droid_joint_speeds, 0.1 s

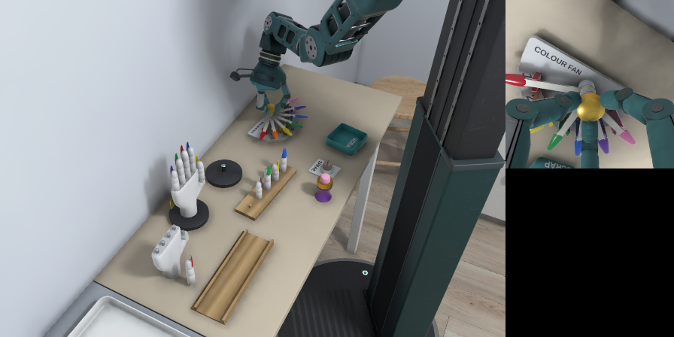R joints 71 27 52 26 -99 54, 245 -384 67, -8 -11 -99, -57 -81 14, 24, tips 0 -19 152, 18 10 152, -19 11 152. Torso joints 820. Base. Camera 395 846 997, -6 -72 -69, -100 8 0

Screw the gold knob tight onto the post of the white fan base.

[0.00, 0.00, 0.00, 0.00, 0.00, 0.00, 0.85, 0.000, -0.095, 0.036, 0.108, 0.057, 0.046, -0.130, 0.080, 0.060, 0.000, 0.000, 0.000, 0.00]
